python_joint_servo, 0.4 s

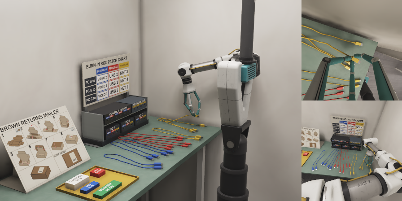R joints 84 73 -98 91 88 -89 -149, 460 -577 90, -22 -7 -97, -95 24 20, 9, tips 0 -7 199, 15 6 203, -7 6 199. Torso joints 416. Base. Camera -510 1583 781, 50 -83 -25, -86 -51 0
arm.servo_j([1.473, 1.280, -1.714, 1.580, 1.532, -1.554, -2.598])
arm.gripper.move(0.009)
arm.move_thumb(0.000, -0.007, 0.199)
arm.move_index(0.015, 0.006, 0.203)
arm.move_middle(-0.007, 0.006, 0.199)
torso.move(0.416)
base.move(0.000, 0.000, 0.000)

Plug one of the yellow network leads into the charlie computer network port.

arm.servo_j([1.540, 1.167, -1.706, 1.390, 1.705, -1.590, -1.994])
arm.gripper.move(0.000)
arm.move_thumb(0.000, -0.002, 0.197)
arm.move_index(-0.003, -0.002, 0.197)
arm.move_middle(0.009, 0.005, 0.194)
torso.move(0.415)
